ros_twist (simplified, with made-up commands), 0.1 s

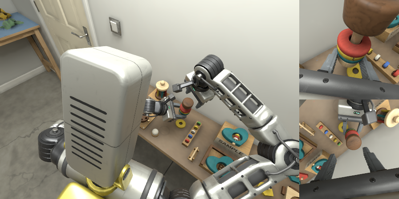R 423 -152 269, 30 4 -95, 60 77 22, 63. L 474 -124 95, 55 -69 -47, -83 -52 -21, 48. Base. Camera -24 -142 736, 60 24 -77, 41 -91 3

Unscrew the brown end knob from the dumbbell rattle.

right_twist: {linear: {x: 0.046, y: 0.022, z: 0.002}, angular: {x: 0.07, y: 0.24, z: -0.42}}
right_gripper: {position: 0.063}
left_twist: {linear: {x: 0.000, y: 0.000, z: 0.000}, angular: {x: 0.00, y: 0.00, z: 0.00}}
left_gripper: {position: 0.030}
cmd_vel: {linear: {x: 0.000, y: 0.000}, angular: {z: 0.00}}
